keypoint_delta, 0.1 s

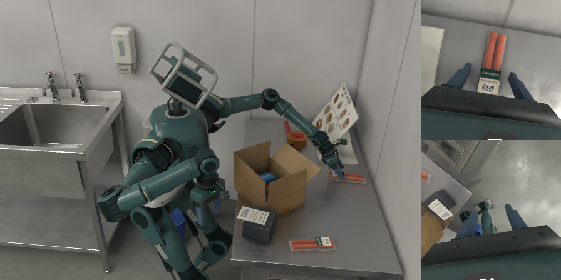R -22 870 982, 1 100 -1, -67 0 -74, 62. L 602 1139 1578, 56 82 -12, -23 1 -97, 83. Base. Camera 1174, -1 52 86, 100 2 0

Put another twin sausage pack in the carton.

R500500500 L499519500500500499500500499 B500500500
